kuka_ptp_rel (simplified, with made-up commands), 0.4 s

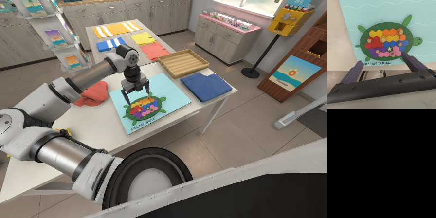R joints -60 98 80 118 79 95 96, 663 6 144, 0 0 -100, 43 -91 0, 110. Torso joints 595. Camera 241 -19 578, 57 -16 -81, -26 -97 0

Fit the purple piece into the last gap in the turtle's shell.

END
